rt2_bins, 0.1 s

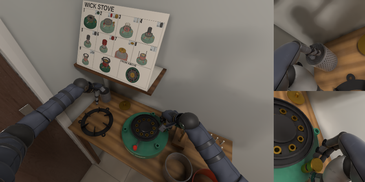R 512 -75 126, 0 0 -100, 88 47 0, 24, tips 15 25 124, 24 65 125, 6 64 125, -10 43 56, -22 42 51. L 644 347 132, 0 0 -100, -100 4 0, 94, tips 15 8 124, 24 -102 126, 6 -102 126, -10 -40 66, -22 -39 60. Base. Camera 130 15 770, 68 12 -72, 18 -98 0

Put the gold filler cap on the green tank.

0 128 128 125 128 128 128 231 128 127 128 128 128 128 128 128 128 128 128 128 128 128 128 128 128 128 128 128 128 5 128 128 128 128 128 128 128 128 128 128 128 128 128 128 128 128 128 128
